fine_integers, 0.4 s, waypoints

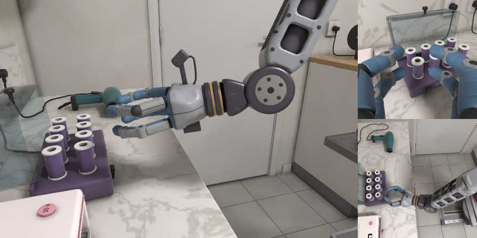R 995 -8 985, 93 -33 -18, -33 -94 0, 35, tips 18 -26 146, 18 25 146, -18 26 146, -18 -26 146. Camera 1005 436 1146, -23 -90 -37, -97 26 -2
99463,-791,98467,22270,-3829,18622,3497,1846,-2575,14594,1842,2522,14600,-1842,2587,14618,-1842,-2561,14630

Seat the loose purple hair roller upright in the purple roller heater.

done
